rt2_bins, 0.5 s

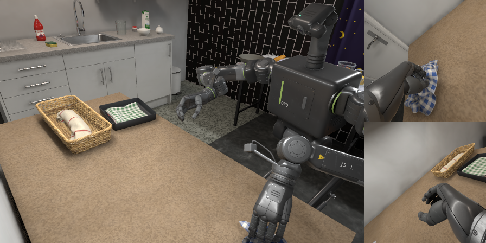R 526 -139 171, 57 73 -37, 79 -61 0, 30, tips 15 24 124, 21 69 125, 4 69 125, -13 70 121, -28 72 109. L 562 313 69, 1 4 -100, -90 -44 -2, 0, tips 17 -52 123, 21 -69 125, 4 -62 125, -12 -62 121, -28 -64 110. Base. Camera 937 552 603, -42 -76 -50, -88 47 4

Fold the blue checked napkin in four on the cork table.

0 128 128 128 128 128 128 176 128 128 128 128 128 128 128 128 128 128 128 128 128 128 128 137 116 174 129 118 132 255 128 128 128 128 128 128 128 128 128 128 128 128 128 128 128 128 128 128
